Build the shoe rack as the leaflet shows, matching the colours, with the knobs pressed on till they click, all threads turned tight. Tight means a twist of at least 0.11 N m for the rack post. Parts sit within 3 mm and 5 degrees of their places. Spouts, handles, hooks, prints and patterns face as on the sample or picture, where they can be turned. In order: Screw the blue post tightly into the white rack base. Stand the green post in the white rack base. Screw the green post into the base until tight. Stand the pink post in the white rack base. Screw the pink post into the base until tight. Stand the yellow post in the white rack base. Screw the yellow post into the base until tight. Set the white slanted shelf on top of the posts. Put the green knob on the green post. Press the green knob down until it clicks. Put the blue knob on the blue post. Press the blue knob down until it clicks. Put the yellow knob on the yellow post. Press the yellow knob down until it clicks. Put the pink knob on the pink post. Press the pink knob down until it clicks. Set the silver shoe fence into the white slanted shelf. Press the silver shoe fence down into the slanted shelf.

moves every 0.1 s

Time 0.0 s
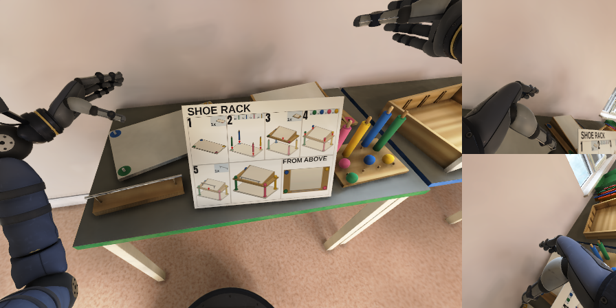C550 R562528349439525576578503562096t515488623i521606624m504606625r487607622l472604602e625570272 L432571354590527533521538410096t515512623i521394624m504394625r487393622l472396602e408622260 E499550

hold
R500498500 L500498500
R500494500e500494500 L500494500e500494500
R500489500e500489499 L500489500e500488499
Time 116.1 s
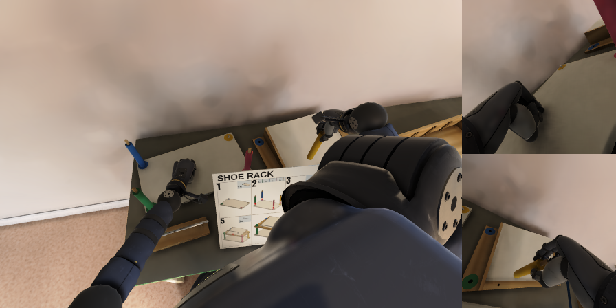C556 R574634359500600501508499600016t516532624i521562625m504563625r487557622l473559610e595608261 L461684353508587549488549414000t521456580i517449625m506457574r490460566l478462560e434619240 E460556

R457492533500496501500 Li500503499
R457493533500496501500 Li501504499
R456495532500497500500t501513496i499490497m500496499
R455496532500497500500t501512496i499491497
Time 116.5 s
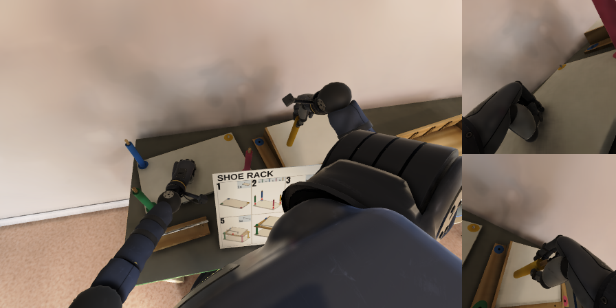C556 R555631372499600501503499600016t516531624i521562625m504563625r487557622l473559610e592611282 L460684353508587549487549414000t521456580i517448626m506457574r490460566l478462560e434620240 E460556

R454497530501497501500 Li501507498
R455499527501497501500t502514496i500490497 Li501508497
R463502521500497500500t502517495i500489496m500495498
R471504515500498500500t502519494i499488496 Li502509497
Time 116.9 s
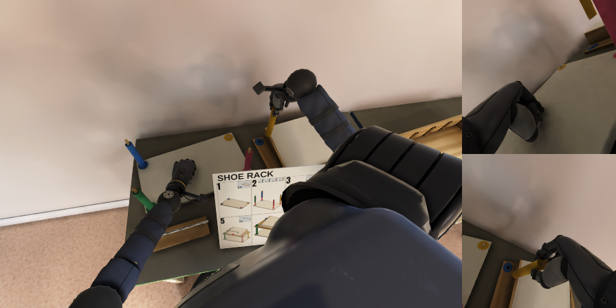C556 R537630383499600502498498600016t516532624i522562625m504563625r487557622l473559610e585611300 L461684353508587549488549414000t521456580i517448626m506457574r490460566l478462560e434619240 E460556

R474505511500498501500t501515495i499489496 Li502510496
R476505510t501511496i499491497m501496498
R486504507500499500500 Li501508497
R495502504
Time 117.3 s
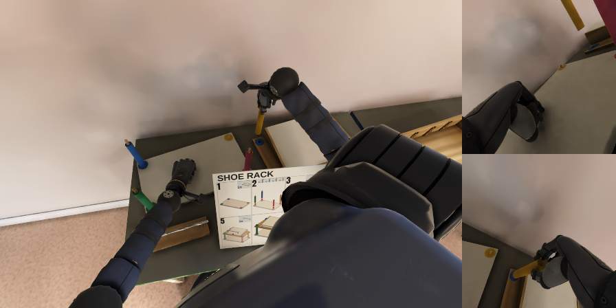C557 R527631386499600502496497600016t515531624i521562625m504563625r487557622l473559610e580612305 L461684353508587549488549414000t521456580i517449625m506457574r490460566l478462560e434619240 E460556

hold
Li501509497
hold
hold
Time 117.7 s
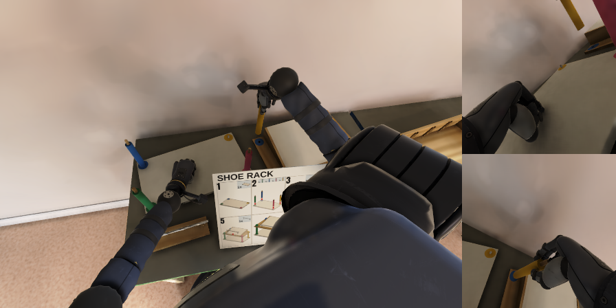C556 R527631386499600503496497600016t515531624i521562625m504563625r487557622l473559610e579612305 L461684353508587549488549414000t521456580i517449626m506457574r490460566l478462560e434620240 E460556

R499502503 Li502512496
R499504505 Li502513495
Li502514495
Li502512496
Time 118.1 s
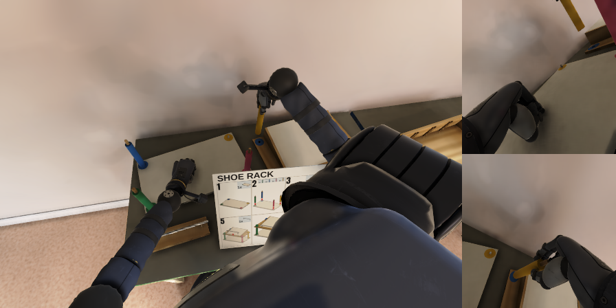C557 R527632386499600502496497600016t515531624i521562625m504563625r487557622l473559610e579612305 L461684353508587549488549414000t521456580i517452625m506457574r490460566l478462560e434619240 E460556

hold
hold
Re503497502
Re511489505
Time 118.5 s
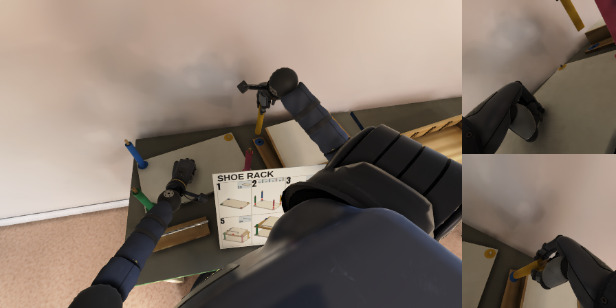C557 R527632386498600503496497600016t515531624i521562625m504563625r487557622l473559610e580612305 L461684353508587549488549414000t521456580i517451625m506457574r490460566l478462560e434619240 E460556

Re520479510
Re524472513
Re524470514
Re521468514
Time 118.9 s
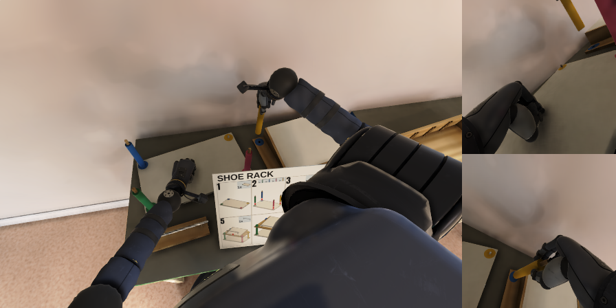C557 R527632386499600503496497600016t515531624i521562625m504563625r487557622l473559610e589601310 L460684353507587549488549414000t521456580i517451625m506457574r490460566l478462560e434619240 E460556

Re519466515
Re516465515
Re513466514
hold
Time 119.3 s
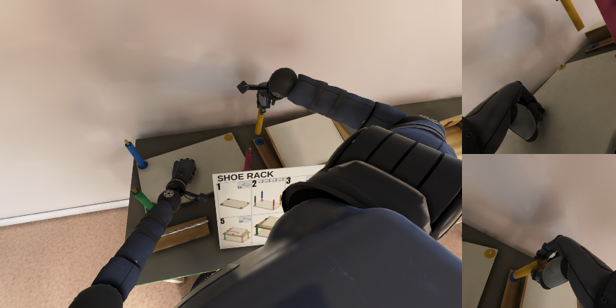C557 R527632386499600503496497600016t515531624i521562625m504563625r487557622l473559610e597586316 L461684353507587549488549414000t521456580i517451625m506457574r490460566l478462560e434619240 E460556

hold
hold
hold
R489504505499499500500
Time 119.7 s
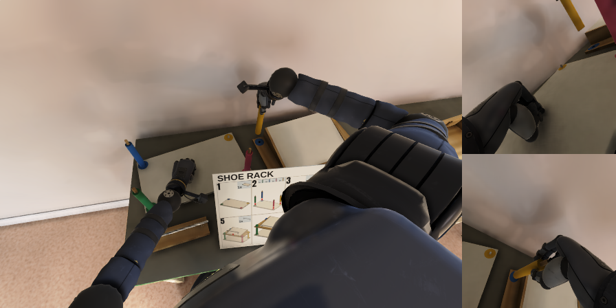C557 R527632387499600502496498600016t515531624i521562625m504563625r487557622l473559610e597585317 L460684353507587549488549414000t521456580i517451625m506457574r490460566l478462560e434619240 E460556

R478506508 Li502510496
R473506510500498500500 Li502510496
R472507510 Li502509496
R464509512500498500500 Li501508497
